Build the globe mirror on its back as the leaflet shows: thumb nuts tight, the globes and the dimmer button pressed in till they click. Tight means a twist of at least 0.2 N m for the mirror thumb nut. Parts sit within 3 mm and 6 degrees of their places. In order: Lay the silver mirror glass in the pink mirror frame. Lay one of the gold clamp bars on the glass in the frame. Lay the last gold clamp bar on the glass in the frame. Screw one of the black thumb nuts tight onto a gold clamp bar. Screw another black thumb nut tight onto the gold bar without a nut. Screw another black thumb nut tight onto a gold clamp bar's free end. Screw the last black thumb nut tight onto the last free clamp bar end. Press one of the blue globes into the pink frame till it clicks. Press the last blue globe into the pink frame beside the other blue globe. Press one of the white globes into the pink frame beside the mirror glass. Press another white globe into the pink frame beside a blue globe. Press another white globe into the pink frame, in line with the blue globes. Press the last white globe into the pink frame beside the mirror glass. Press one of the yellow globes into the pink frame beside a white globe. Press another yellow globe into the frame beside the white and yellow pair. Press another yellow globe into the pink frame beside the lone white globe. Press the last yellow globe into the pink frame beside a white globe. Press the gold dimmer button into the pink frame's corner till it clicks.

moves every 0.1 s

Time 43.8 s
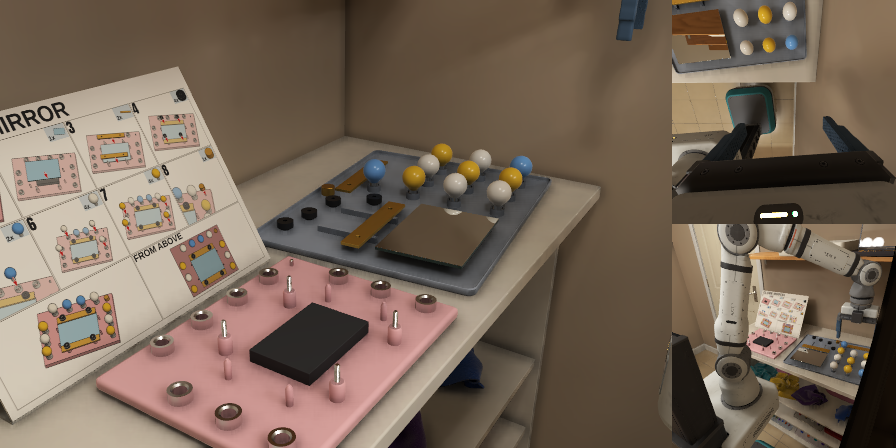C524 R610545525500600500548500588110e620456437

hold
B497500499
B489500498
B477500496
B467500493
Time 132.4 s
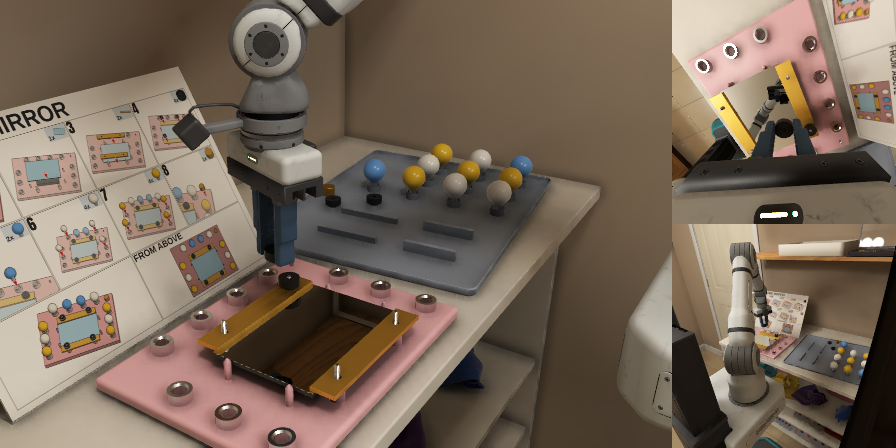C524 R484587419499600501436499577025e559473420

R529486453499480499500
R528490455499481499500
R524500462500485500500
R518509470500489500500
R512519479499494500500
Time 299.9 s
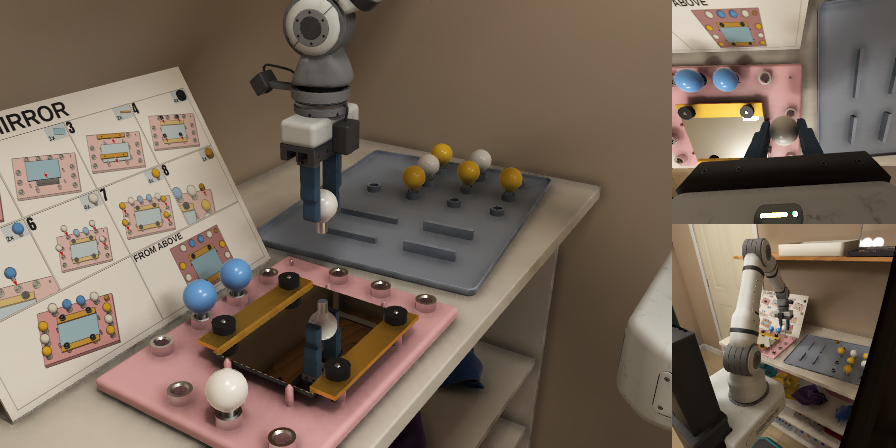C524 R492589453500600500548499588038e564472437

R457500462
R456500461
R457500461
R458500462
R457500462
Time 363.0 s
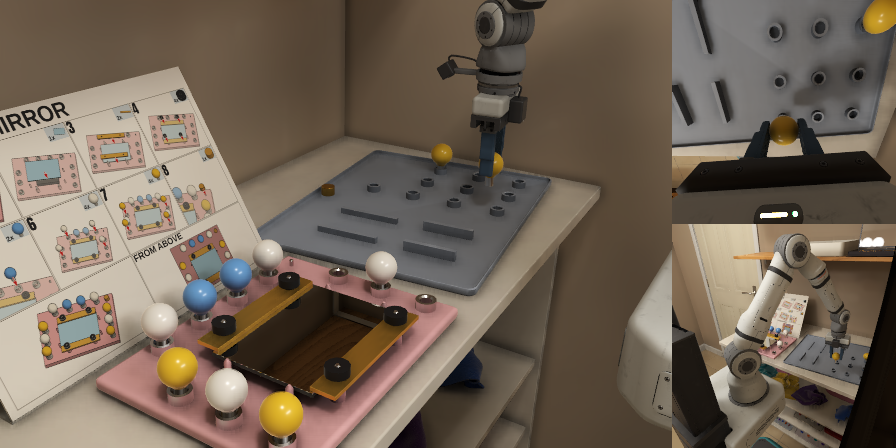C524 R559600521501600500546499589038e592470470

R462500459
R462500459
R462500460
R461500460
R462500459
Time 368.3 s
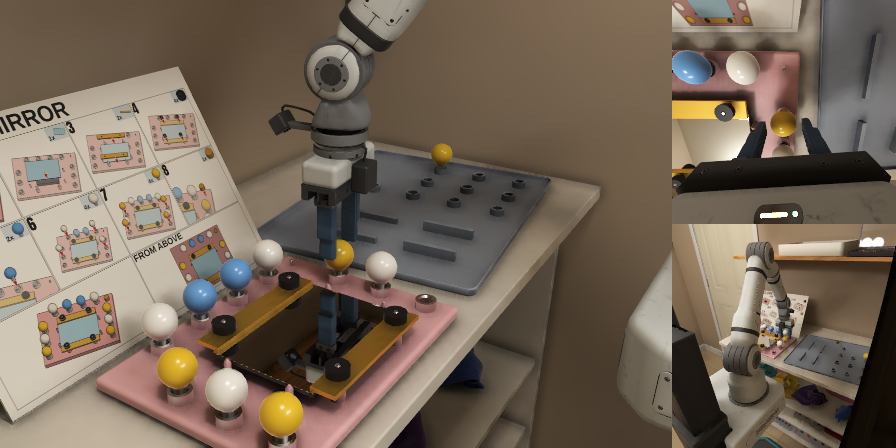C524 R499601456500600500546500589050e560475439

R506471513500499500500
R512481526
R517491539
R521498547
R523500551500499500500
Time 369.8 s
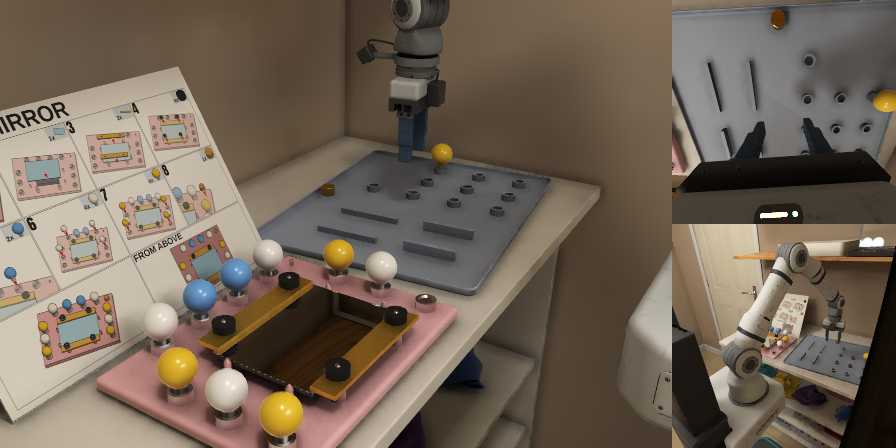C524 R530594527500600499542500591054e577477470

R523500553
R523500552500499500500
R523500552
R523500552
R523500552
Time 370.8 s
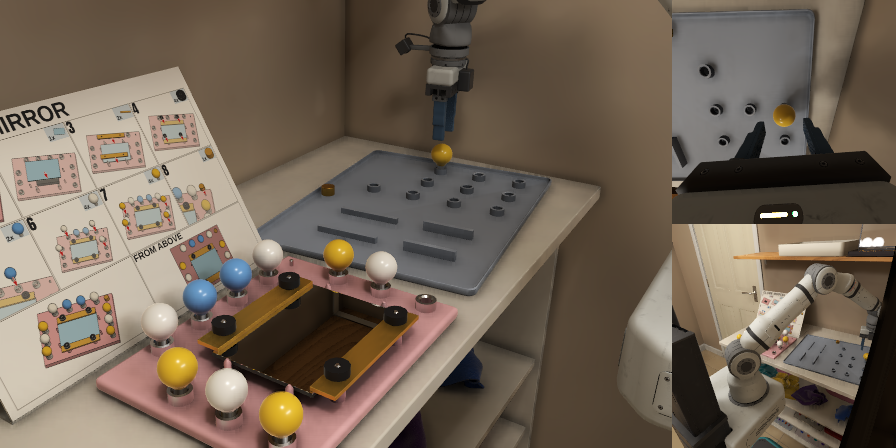C524 R548600568500600499540501592054e584495495

hold
hold
hold
hold
R499506500
R500513500
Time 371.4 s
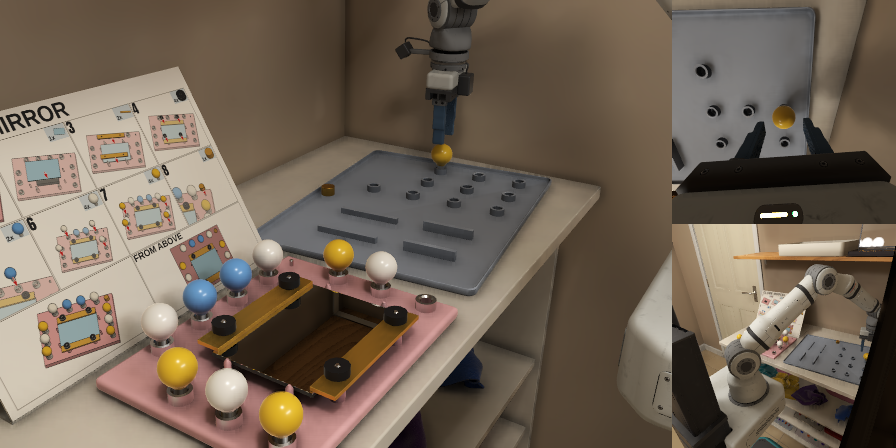C524 R548601568500600500540500592054e584496496

R500520500
R500521500
R500518500
R500514499
hold
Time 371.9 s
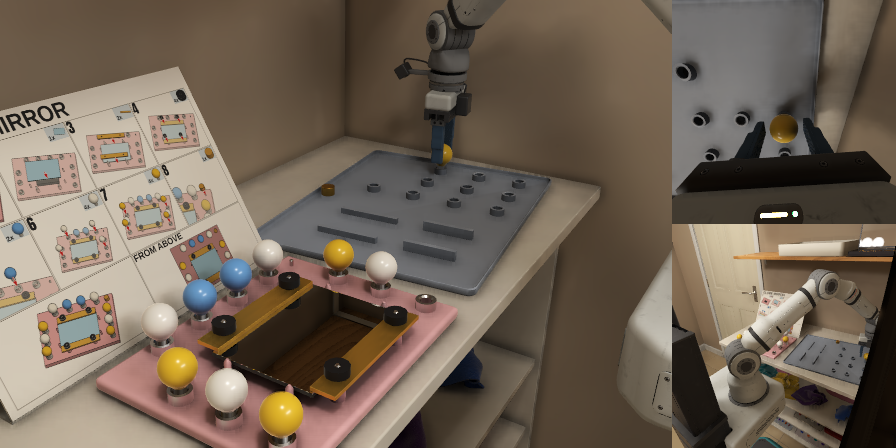C524 R548610568500600500540500592054e582500498

R500502500
hold
R500500500500500499460
R500500500500500499460
R500500499500500500460
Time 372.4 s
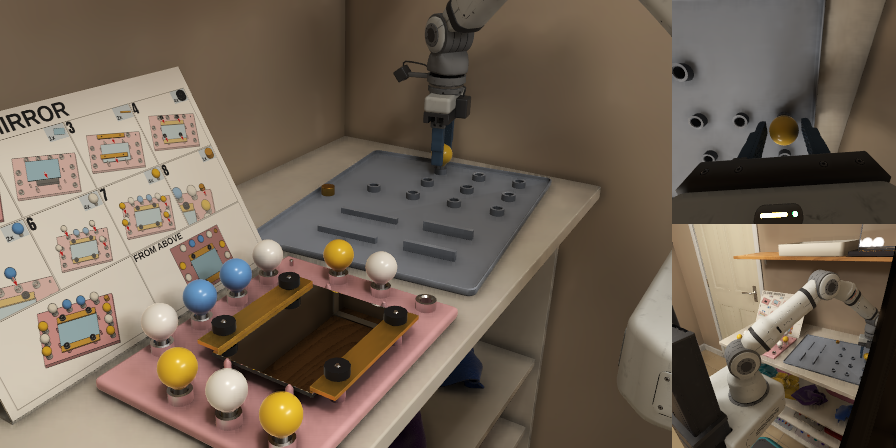C524 R548611568501600500540500592044e582501498

R501500500500500500460
R501500500500500500490
R500500500500500500490
R500500500500500500490
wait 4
R500490500
R500480499
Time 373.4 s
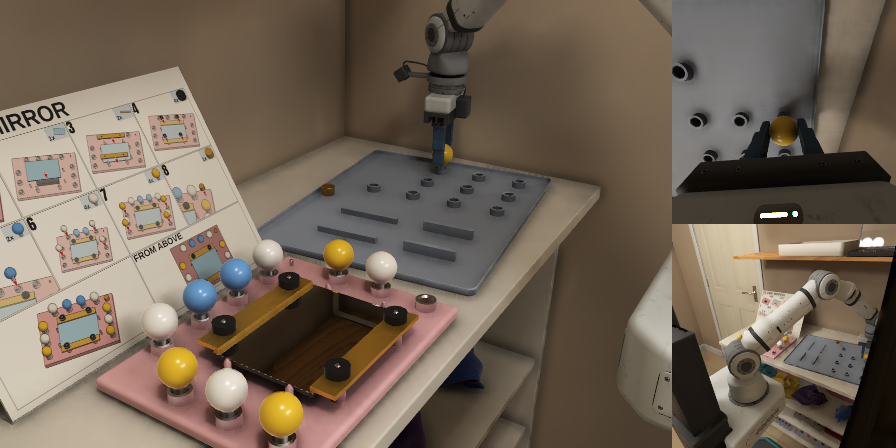C524 R548611568501600500540500592038e582500498

R499472496
R498473489
R496481476
R494491462
R492498450
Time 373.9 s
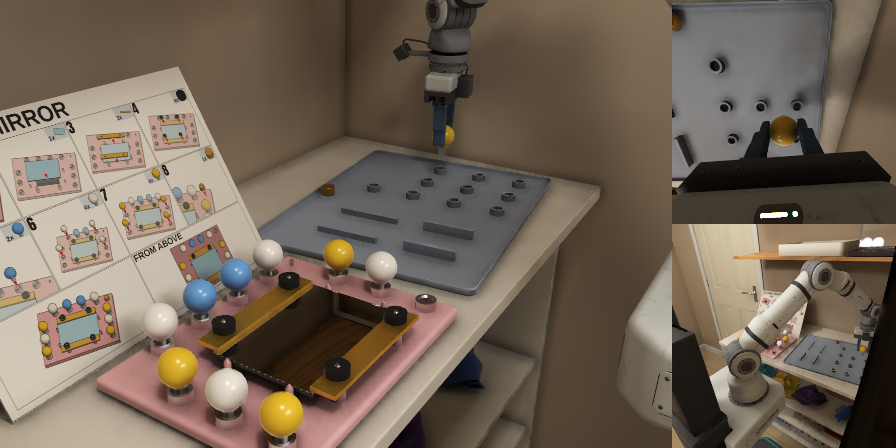C524 R546600559501600500540500592038e583490490

R490500444
R490500441
R490499440
R490499440
R490499441
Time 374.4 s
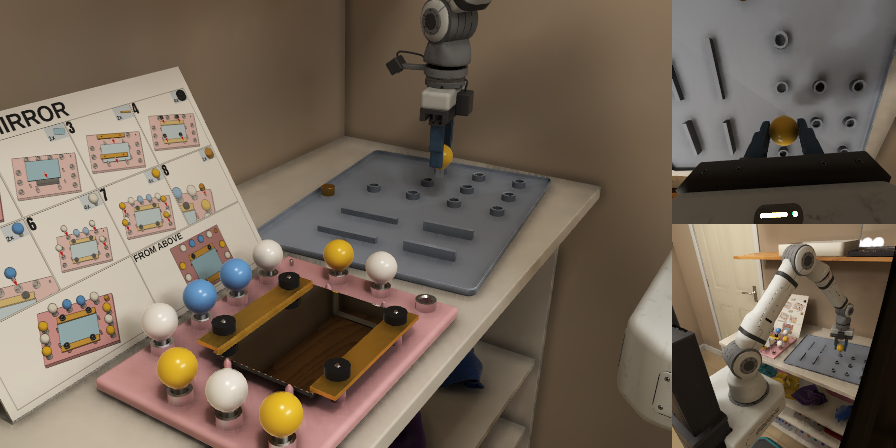C524 R541600529501600500540499592038e581477474

R490500441
R490500441
R490500441
R490499441
R490500441
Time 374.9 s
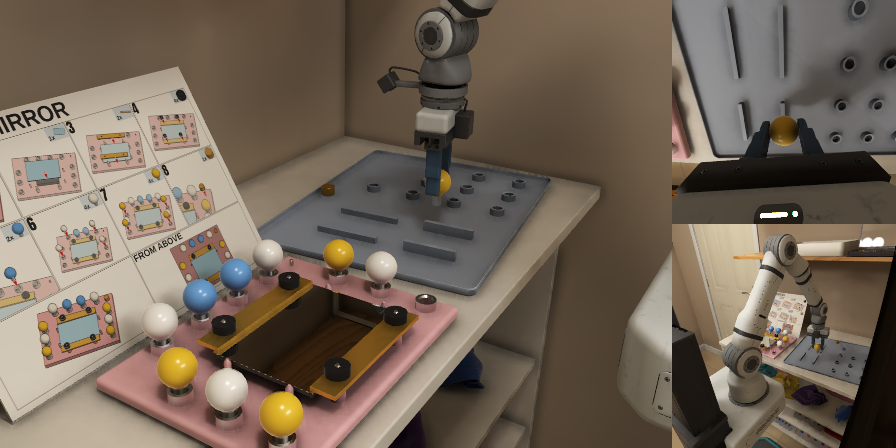C524 R536600499501600501540499592038e580469459

R490500441
R490500441
R490499441
R490500441
R489500442
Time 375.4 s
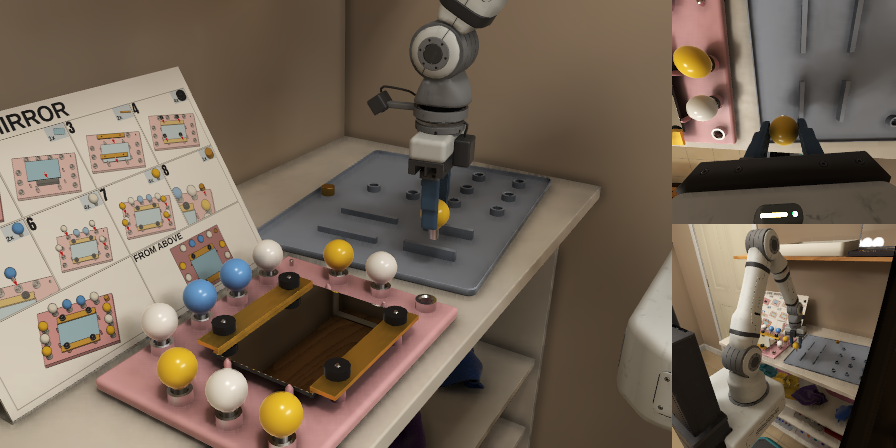C524 R531600469501600501540499592038e579465444

R489500442
R490500442
R491500448
R492502458
R494507473
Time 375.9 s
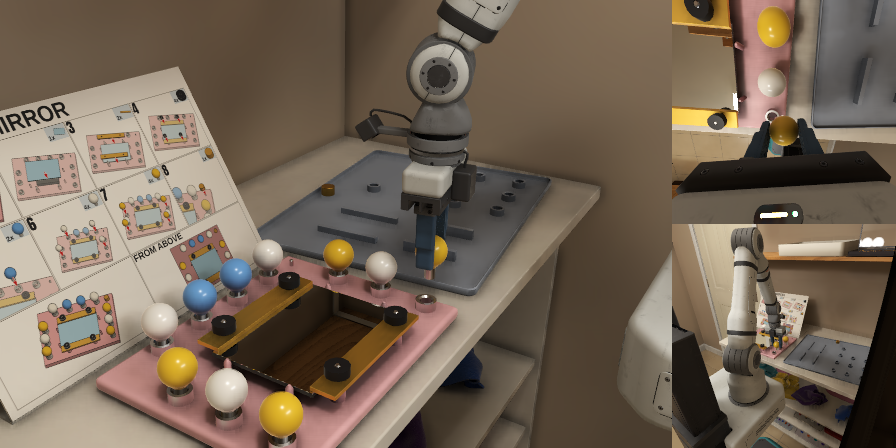C524 R527600442501600501540499592038e577464431

R496511486499501500500
R498509495
R499503499
hold
hold
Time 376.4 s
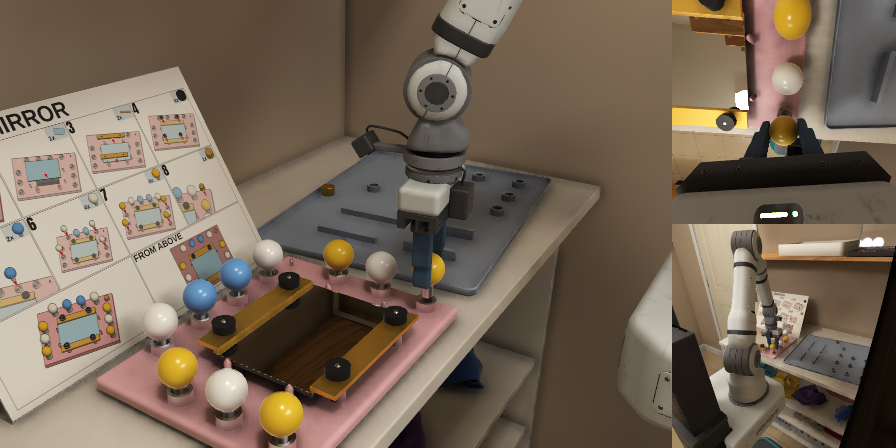C524 R526603438501600500540500592038e573465430

hold
R500502500501500500500
R500504500502500500500
R500505500
R500505501501500500500
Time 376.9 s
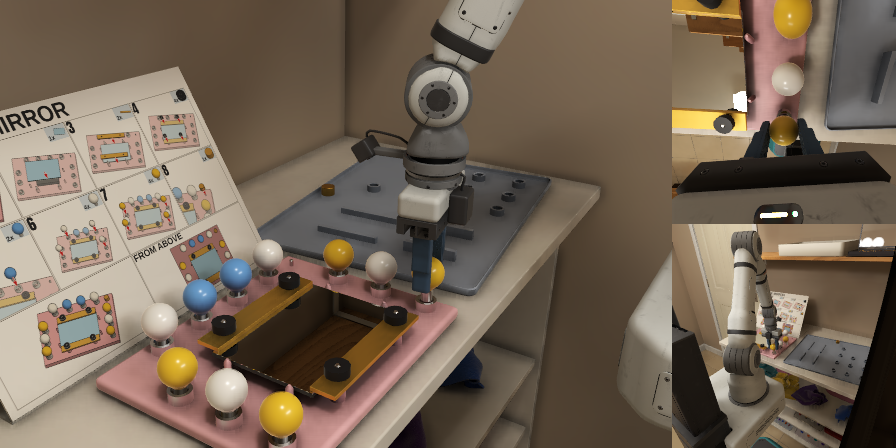C524 R526605438501600502540498591038e572466430

R500505501
R500505500
R500506500
R500505500
R500505500
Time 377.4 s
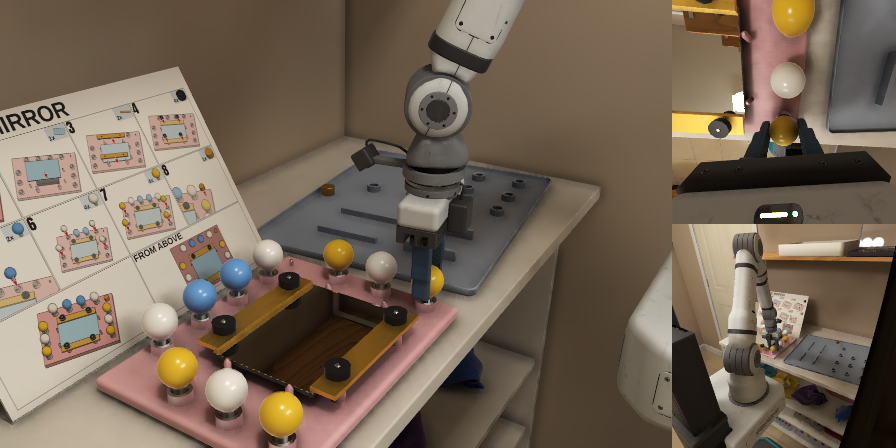C524 R526608438501600502540498591038e570467430

R500505500
hold
R501505500
R500500500
hold
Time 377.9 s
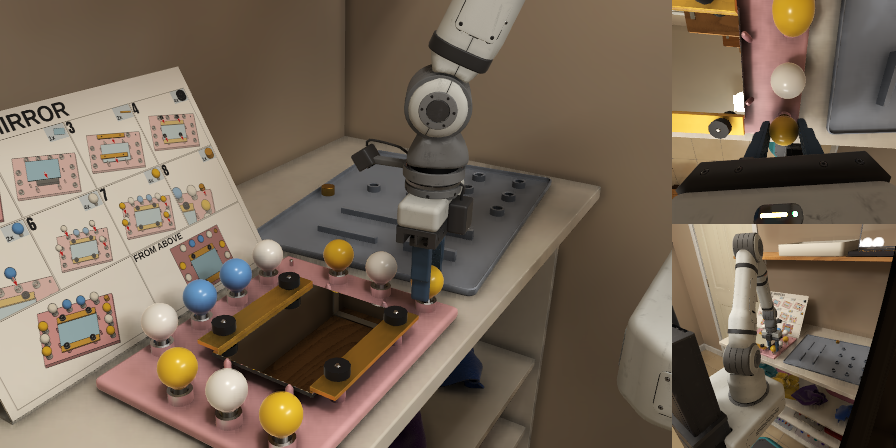C524 R526608438500600502540498591038e570467430

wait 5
R501499500
hold
hold
R501499500501500500514
R501499500501500499512
hold
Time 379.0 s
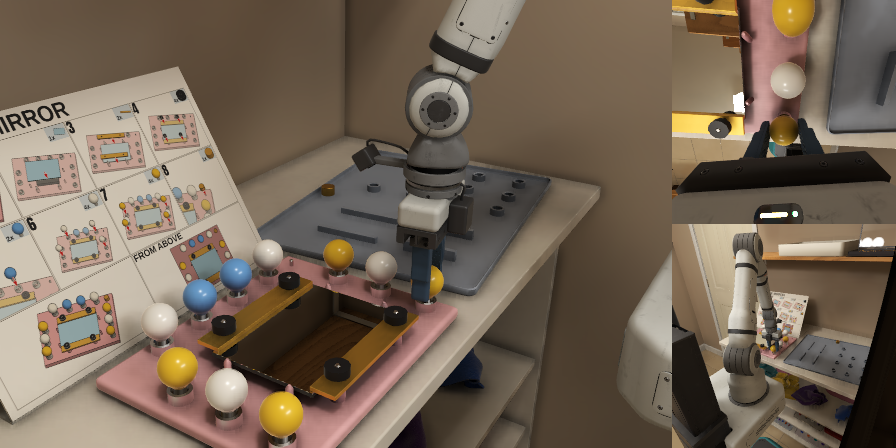C524 R526608438501600502540498591043e570467430

hold
hold
hold
R500495500
R500487500
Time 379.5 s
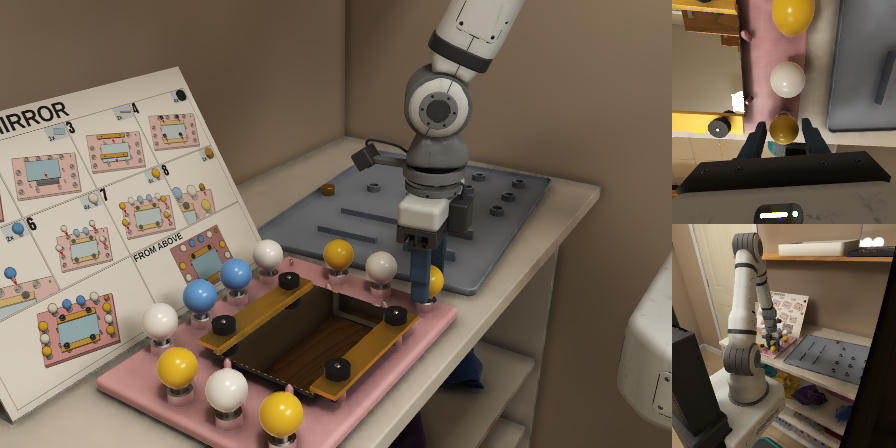C524 R526607438501600502540497591050e570467430

R499476501
R499468504
R496469512500500501488
R493479524
R489490537499501500500
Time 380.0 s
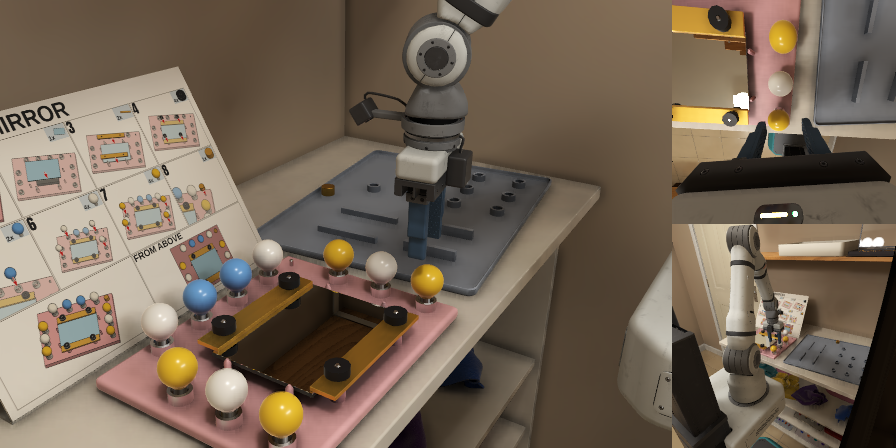C524 R525594443500600502540498591049e581462430

R485496547
R484499552
R484500554500501500500
R484500554
R484500555501501500500
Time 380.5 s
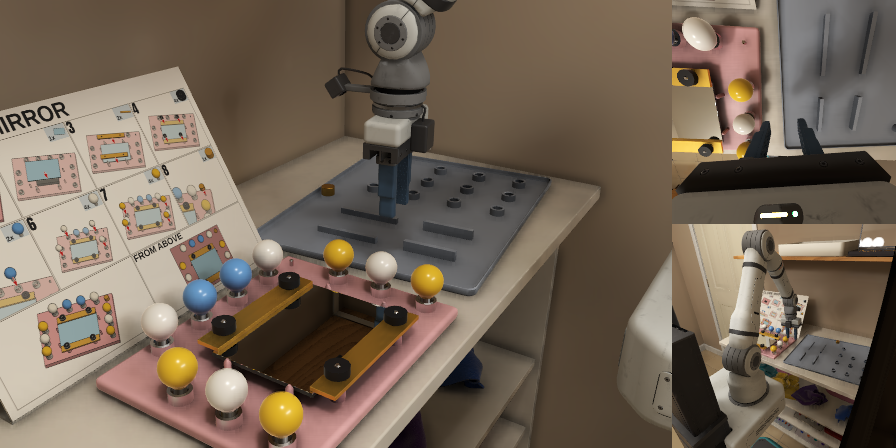C524 R517593469501600500542499591038e575466442

R483500554501501500500
R483500554
R483500554500501500500
R484500554
R484500553500502501500
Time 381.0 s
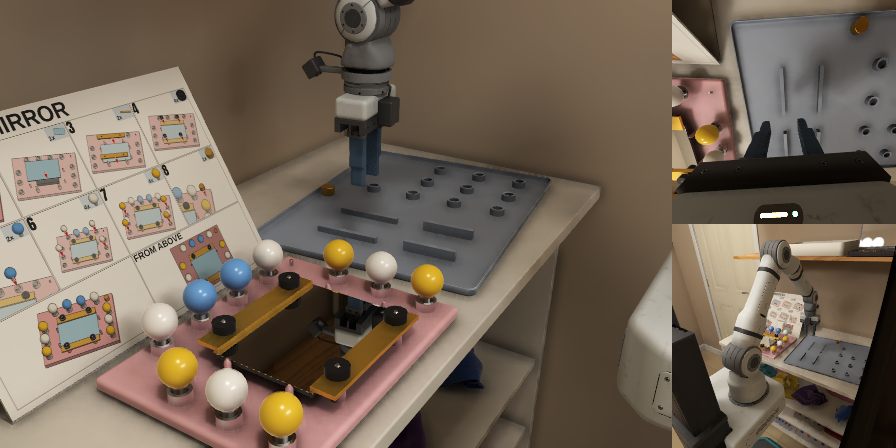C524 R508593497501600500543499590038e568475457

R484500553
R484500554
R483500555
R484502554500501500500
R484506552
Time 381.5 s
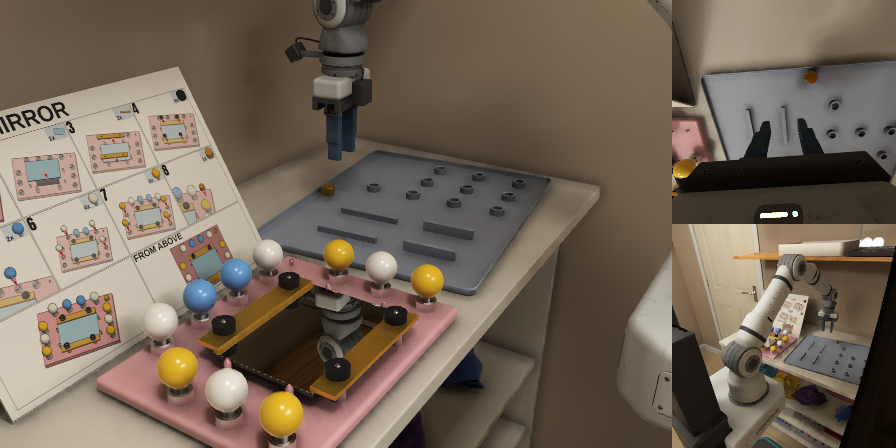C524 R500593524500600500545500589038e562489472

R486513545
R489520534
R493526522
R496530514
R498529508
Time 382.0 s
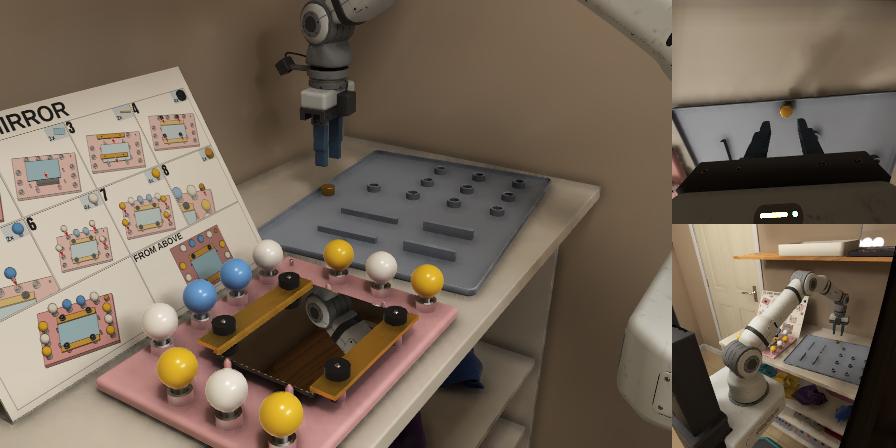C524 R495604540501600499545500589038e556505482

R500523503
R500515500
hold
hold
hold
hold
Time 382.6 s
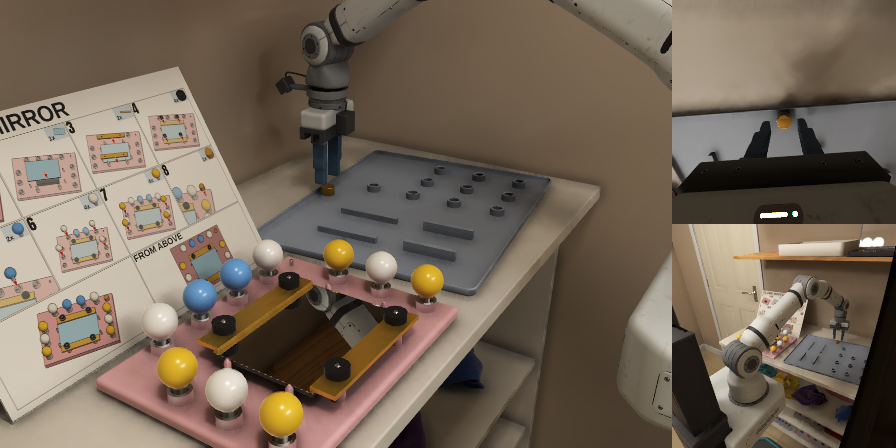C524 R494611541500600500545500589038e555509484

hold
R501506500500501500500
R501513500
R501516500
R500513500
hold
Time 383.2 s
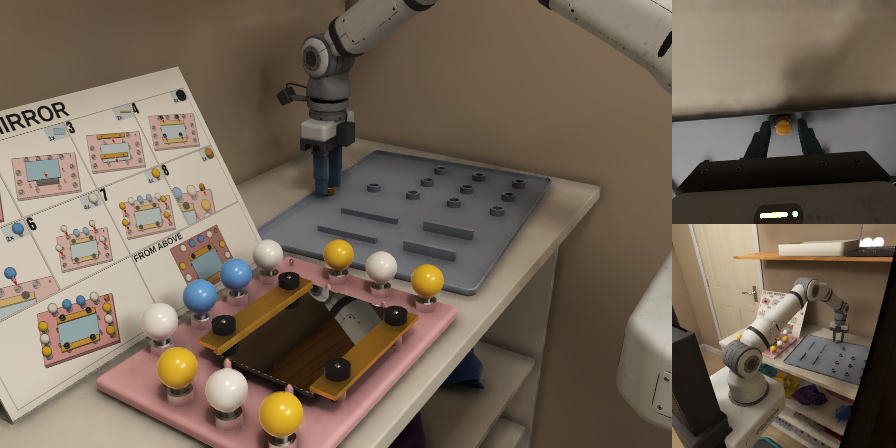C524 R495616541500600500546500589038e554512485

R500502500
hold
R500500499500500500462
hold
hold
hold
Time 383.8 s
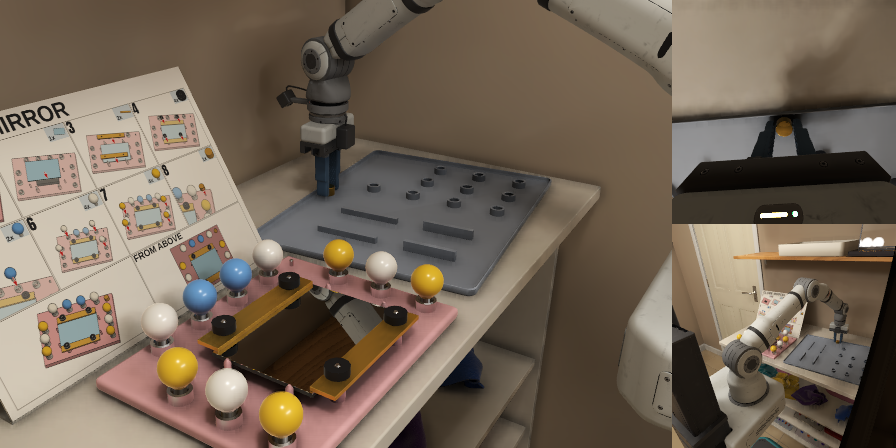C524 R494616541500600500546500589024e554512485

hold
hold
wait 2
R500492500500499500500
R500483500500498500500
R500474496501496500500
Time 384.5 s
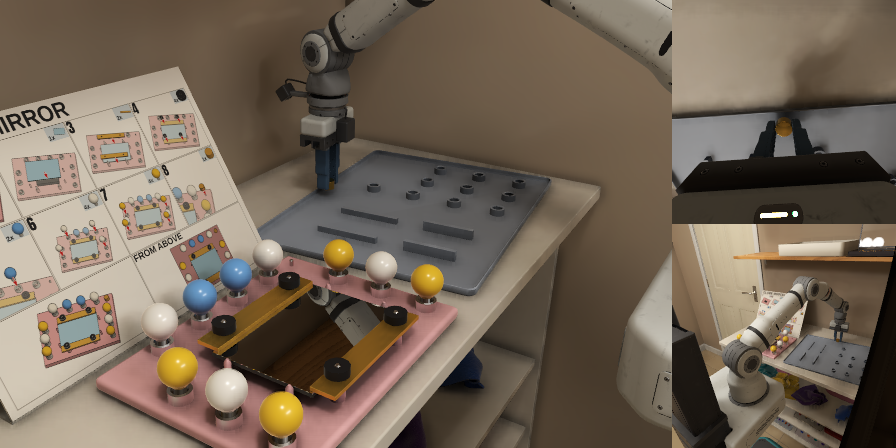C524 R494612541500600500545500590023e554510484

R499473489500494500500
R496481476500493500500
R494492464500492500500
R492498453500490500500
R492499448500488500500
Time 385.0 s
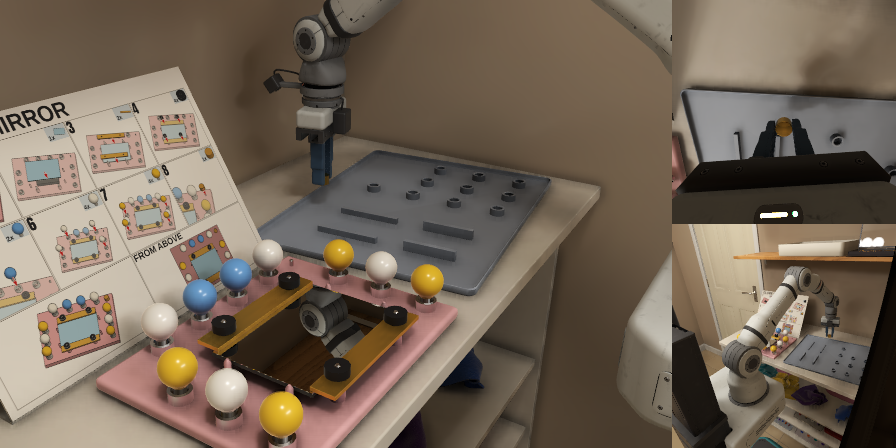C524 R492606524500600501531499595023e554500476

R492499445499487500500
R492500445499487500500
R492500445499487500500
R491500445500487500500
R491499445500487500500
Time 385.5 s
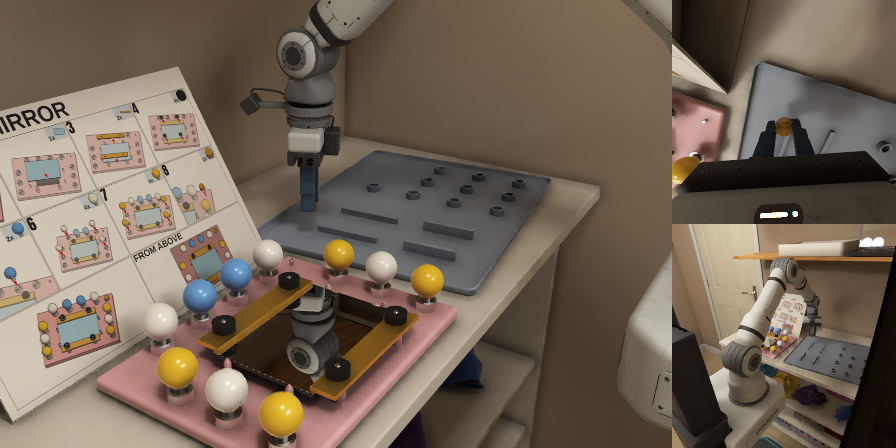C524 R488606496500600500508500600023e552491462

R491500445500488499500
R492500446499489500500
R492500447499490500500
R493500454499492500500
R494502463500494500500
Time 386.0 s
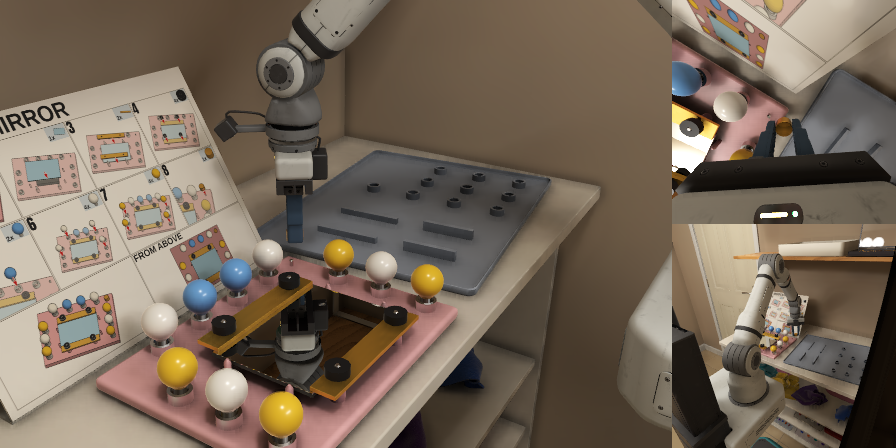C524 R484606470500600500491500600023e550486448

R497508477500496500500
R499511489
R500509497
hold
R500499500
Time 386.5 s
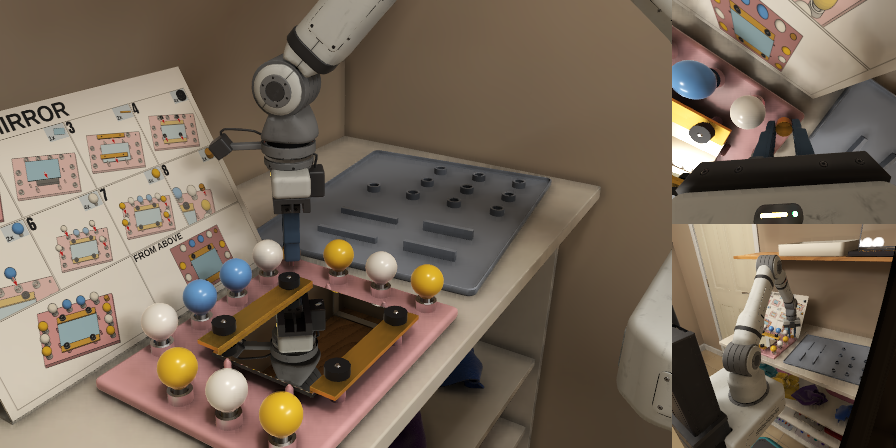C524 R483610466500600500488500599023e548487445

hold
hold
hold
R500501500
R500503500
R500505500
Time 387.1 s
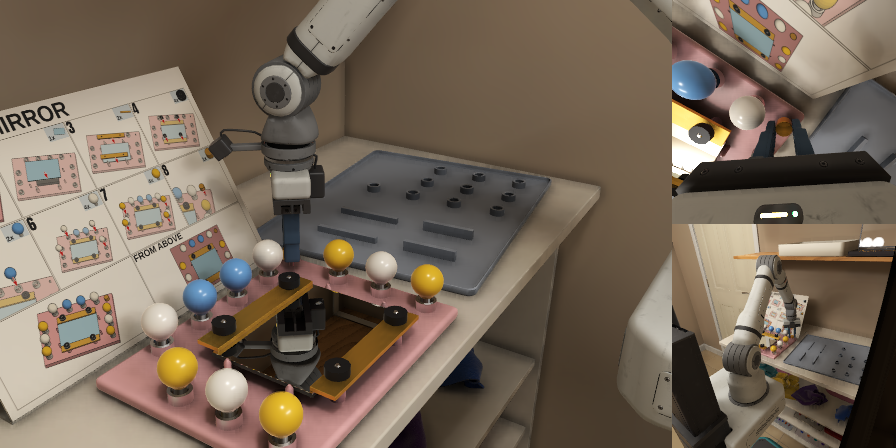C524 R483610466500600500488500599023e548488445

R500506500
R500506500
R500506500
R500505500
R500505500
